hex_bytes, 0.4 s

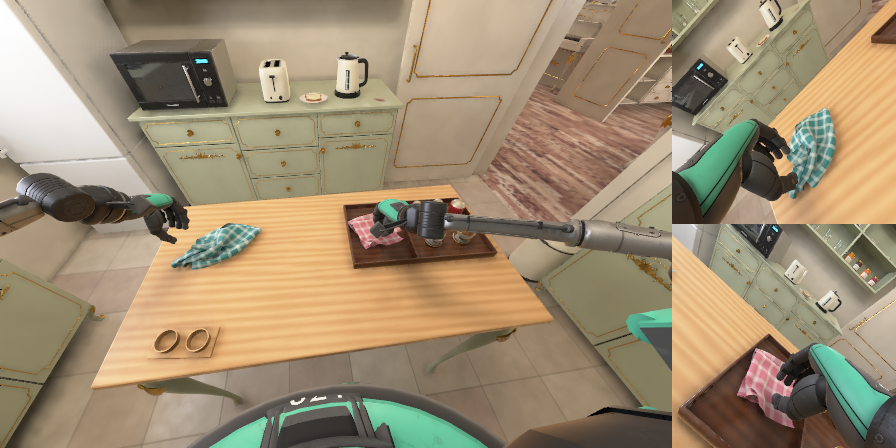R 132 483 429, -6 98 19, -28 -20 94, 19, tips 15 29 125, 21 64 125, 4 63 126, -12 64 121, -28 66 109. L -383 413 353, 0 100 -1, -9 -1 -100, 29, tips 15 -25 124, 21 -68 125, 4 -69 125, -12 -68 121, -28 -70 109. Base. Head -8 46. Camera 566, 0 74 68, 100 0 0

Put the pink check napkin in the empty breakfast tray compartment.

7838546ACB5F7F87FBCDD800800800800800800800800800800800800800800800800800800800800800B44800800800800800800800800800800800800800800800800800800800800
